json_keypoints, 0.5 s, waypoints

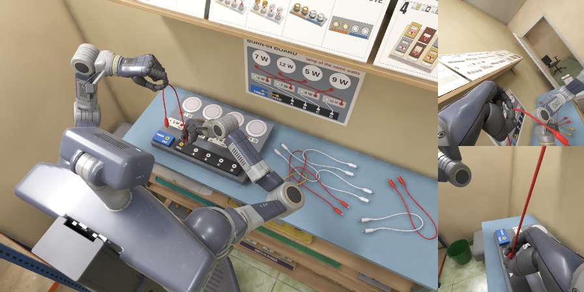R 409 111 152, -40 36 -84, 61 79 4, 4, tips 16 36 124, 23 53 125, 6 59 125, -10 40 66, -21 39 59. L 381 98 480, 22 -61 -76, -27 72 -64, 0, tips 18 -39 107, 19 -52 108, 6 -45 63, -10 -43 56, -22 -41 51. Base. Camera -111 -432 1202, 44 33 -83, 48 -87 -9
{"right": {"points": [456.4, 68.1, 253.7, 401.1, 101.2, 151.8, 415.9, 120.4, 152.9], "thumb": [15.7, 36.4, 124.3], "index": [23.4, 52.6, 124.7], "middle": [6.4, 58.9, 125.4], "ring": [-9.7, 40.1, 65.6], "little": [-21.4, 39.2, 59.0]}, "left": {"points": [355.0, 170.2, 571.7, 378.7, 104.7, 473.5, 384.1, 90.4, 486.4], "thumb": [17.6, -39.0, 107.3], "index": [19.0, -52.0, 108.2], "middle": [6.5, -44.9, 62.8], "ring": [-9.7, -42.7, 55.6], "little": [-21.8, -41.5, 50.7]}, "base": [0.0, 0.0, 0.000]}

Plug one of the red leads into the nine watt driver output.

{"right": {"points": [456.4, 68.1, 253.7, 402.4, 102.9, 151.9, 414.6, 118.7, 152.8], "thumb": [15.9, 45.0, 122.2], "index": [22.7, 51.3, 123.8], "middle": [6.3, 52.0, 122.5], "ring": [-9.6, 40.0, 59.8], "little": [-20.9, 39.2, 54.8]}, "left": {"points": [355.1, 170.1, 571.8, 378.7, 104.6, 473.6, 384.1, 90.3, 486.5], "thumb": [18.6, -47.2, 102.5], "index": [21.0, -44.5, 103.5], "middle": [6.4, -44.7, 62.5], "ring": [-10.1, -42.6, 55.6], "little": [-21.4, -41.5, 50.7]}, "base": [0.1, 0.1, 0.000]}
